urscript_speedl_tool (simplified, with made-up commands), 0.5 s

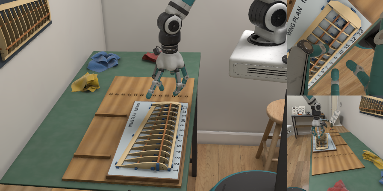R 65 695 1400, -1 100 -2, 90 0 -44, 50, tips 0 -33 147, 112 -37 129, 19 26 146, -19 27 146, -113 -37 129. Base. Camera 840, -2 46 89, 100 5 0

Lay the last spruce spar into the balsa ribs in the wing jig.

speedl(in_tool([0.213, -0.054, -0.032, 0.00, 0.01, 0.40]), a=5)
rq_move(174)
set_thumb([0.000, 0.000, 0.000])
set_index([0.000, 0.000, 0.000])
set_middle([0.000, 0.000, 0.000])
set_ring([0.000, 0.000, 0.000])
set_little([0.000, 0.000, 0.000])
set_base([0.000, 0.000, 0.000])
